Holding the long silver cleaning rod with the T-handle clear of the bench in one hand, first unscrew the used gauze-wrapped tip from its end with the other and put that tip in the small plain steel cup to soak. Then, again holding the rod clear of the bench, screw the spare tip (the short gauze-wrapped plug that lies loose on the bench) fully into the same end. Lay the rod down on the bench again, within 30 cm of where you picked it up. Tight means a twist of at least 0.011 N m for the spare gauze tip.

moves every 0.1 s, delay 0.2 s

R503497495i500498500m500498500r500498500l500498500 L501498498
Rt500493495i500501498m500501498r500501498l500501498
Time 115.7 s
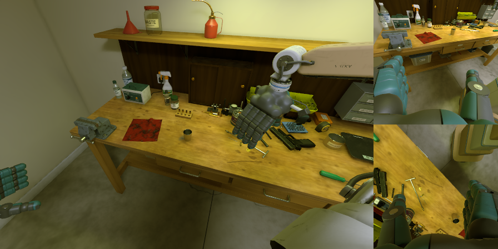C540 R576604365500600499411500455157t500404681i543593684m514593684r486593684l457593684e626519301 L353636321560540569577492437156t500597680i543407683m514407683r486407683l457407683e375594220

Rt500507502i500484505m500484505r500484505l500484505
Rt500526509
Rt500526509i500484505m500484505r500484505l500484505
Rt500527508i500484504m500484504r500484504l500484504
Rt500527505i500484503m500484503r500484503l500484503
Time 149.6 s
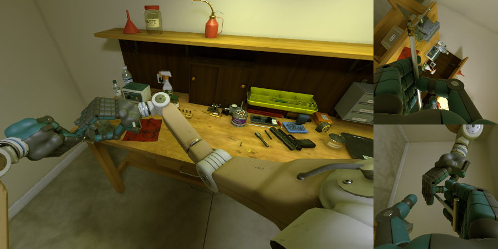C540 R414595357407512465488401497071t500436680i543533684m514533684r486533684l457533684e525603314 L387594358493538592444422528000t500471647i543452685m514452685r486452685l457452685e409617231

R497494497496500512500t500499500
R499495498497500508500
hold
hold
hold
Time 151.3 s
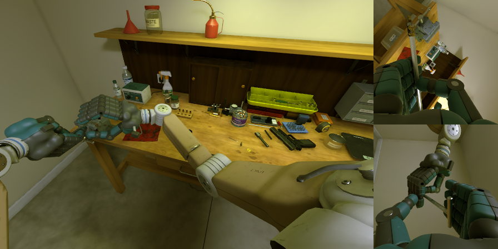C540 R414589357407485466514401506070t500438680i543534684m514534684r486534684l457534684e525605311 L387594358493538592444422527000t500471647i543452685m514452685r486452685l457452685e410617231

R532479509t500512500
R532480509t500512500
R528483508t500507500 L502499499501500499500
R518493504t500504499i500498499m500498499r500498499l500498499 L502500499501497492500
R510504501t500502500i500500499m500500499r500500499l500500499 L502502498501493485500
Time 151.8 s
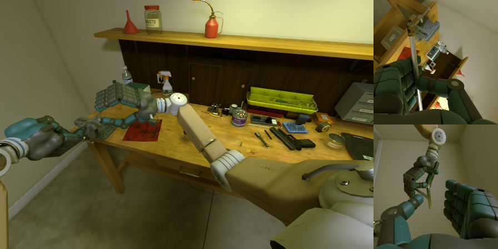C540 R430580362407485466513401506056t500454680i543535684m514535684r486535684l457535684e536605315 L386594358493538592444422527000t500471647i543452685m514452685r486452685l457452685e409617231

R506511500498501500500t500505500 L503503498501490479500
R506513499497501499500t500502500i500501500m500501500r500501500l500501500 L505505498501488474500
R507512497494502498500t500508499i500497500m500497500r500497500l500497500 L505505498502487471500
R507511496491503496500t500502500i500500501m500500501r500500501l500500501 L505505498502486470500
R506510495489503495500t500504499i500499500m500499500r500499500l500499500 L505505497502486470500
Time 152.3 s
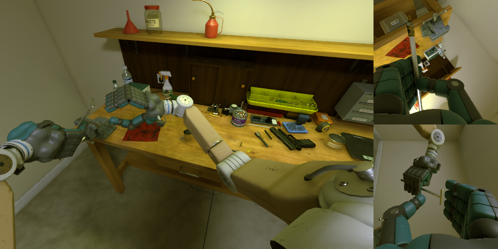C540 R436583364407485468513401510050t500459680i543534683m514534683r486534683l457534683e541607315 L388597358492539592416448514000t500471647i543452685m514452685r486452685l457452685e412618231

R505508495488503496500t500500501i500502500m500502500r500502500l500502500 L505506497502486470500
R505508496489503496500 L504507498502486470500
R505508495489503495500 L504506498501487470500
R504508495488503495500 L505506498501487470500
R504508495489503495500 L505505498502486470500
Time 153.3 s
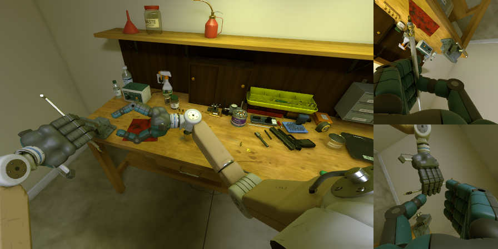C540 R441595360401492486500414550048t500462681i543535683m514535683r486535683l457535683e549617301 L392605357491543590425557466000t500471647i543452685m514452685r486452685l457452685e419621231

R504507496489503496500 L504506498502487470500
R504506496491503496500 L504506497502487471500
R504505496492502496500 L503505497501488473500
R503504496493502497500 L503503498501490477500
R502504497494502498500 L502502498501492482500
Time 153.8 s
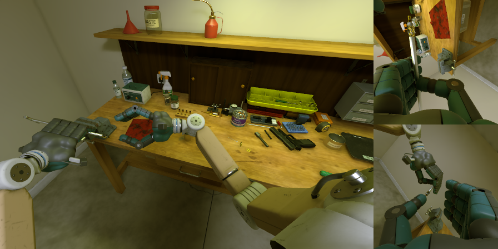C540 R443599359400498493497426567048t500462681i543535683m514535683r486535683l457535683e552621296 L394610356494545589478587455000t500471647i543452685m514452685r486452685l457452685e421622229

L502501498501495490500
R501498498499500500500
hold
hold
hold
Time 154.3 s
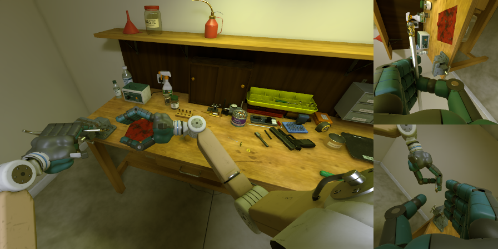C540 R444601358400499495497431572048t500462681i543535683m514535683r486535683l457535683e553622293 L395611356495545589503589455000t500471647i543452685m514452685r486452685l457452685e422623229

hold
R499499499
hold
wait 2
R498497498479500498500t500506499i500495500m500495500r500495500l500495500
R496496497457500497500t500512499i500489500m500489500r500489500l500489500
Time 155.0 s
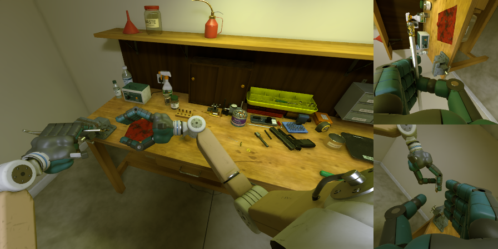C540 R444601358400499495497431573048t500462681i543535683m514535683r486535683l457535683e553622293 L395611356495545589502589455000t500471647i543452685m514452685r486452685l457452685e422623229

R495496497449500497500t500513500i500488500m500488500r500488500l500488500
R496496498448500497500t500508500i500493500m500493500r500493500l500493500
R496496499448500496500t500506498i500498499m500498499r500498499l500498499
R496496499449500496500t500502500i500498500m500498500r500498500l500498500
R496496500449500497500t500502499i500499500m500499500r500499500l500499500
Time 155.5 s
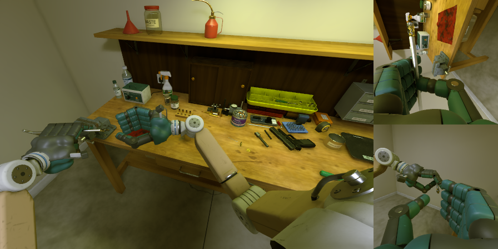C540 R442600358400500495495496600027t500472680i543524683m514524683r486524683l457524683e551622293 L395611356495545589502589455000t500471647i543452685m514452685r486452685l457452685e422623229

R496497500449500497500t500510497i500496499m500496499r500496499l500496499
R496497501449500497500t500501500i500499500m500499500r500499500l500499500
R496497501449500497500t500502500i500499500m500499500r500499500l500499500
R496497502449500496500t500508497i500496499m500496499r500496499l500496499
R495498502449500496500t500498501i500501500m500501500r500501500l500501500
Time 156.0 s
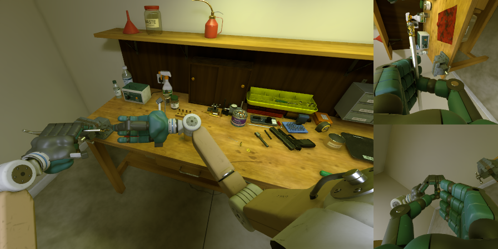C540 R439599359400500495497582558019t500477679i543522683m514522683r486522683l457522683e548621295 L395611356495545589502589455000t500471647i543452685m514452685r486452685l457452685e422623229

R495499502449500496500t500506498i500498499m500498499r500498499l500498499
R496500502449500497500t500497502i500500501m500500501r500500501l500500501
R496501502448500497500t500502500i500499500m500499500r500499500l500499500
R496501501453500496500t500507498i500497500m500497500r500497500l500497500
R498499500472500497500t500497502i500500501m500500501r500500501l500500501
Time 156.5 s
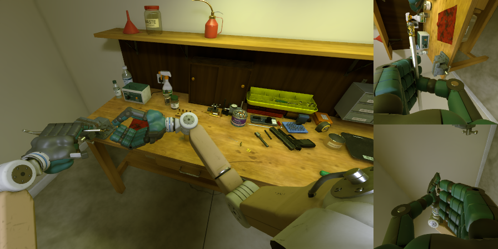C540 R436599361400500494502593464015t500480678i543520682m514520682r486520682l457520682e546620297 L395611356495545589502589455000t500471647i543452685m514452685r486452685l457452685e422623229

R500499499490500499500t500501500i500499500m500499500r500499500l500499500
Rt500495502i500501501m500501501r500501501l500501501
hold
hold
R496499498500501500500
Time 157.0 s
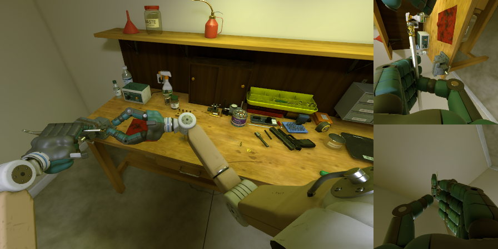C540 R435600361400500494504567426014t500480679i543520683m514520683r486520683l457520683e545620297 L395611356495545589502589455000t500471647i543452685m514452685r486452685l457452685e422623229

R490499496
R485499496499500500500
R483499497
R485498497
R489498497
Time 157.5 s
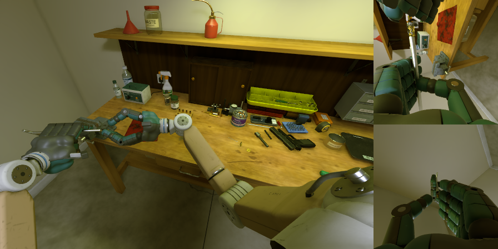C540 R431601361400500495504566425017t500478680i543520684m514520684r486520684l457520684e541620296 L395611356495545589502589455000t500471647i543452685m514452685r486452685l457452685e422623229

R491498498
R492498498
R495498499
hold
hold
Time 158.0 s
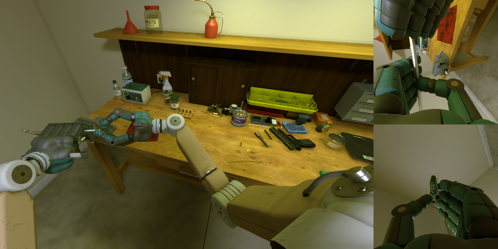C540 R424600360400500494504566425017t500477680i543520684m514520684r486520684l457520684e535619296 L395611356495545589502589455000t500471647i543452685m514452685r486452685l457452685e422623229

R502498498
Rt500510500i500493500m500493500r500493500l500493500
hold
Ri500492500m500492500r500492500l500492500
hold
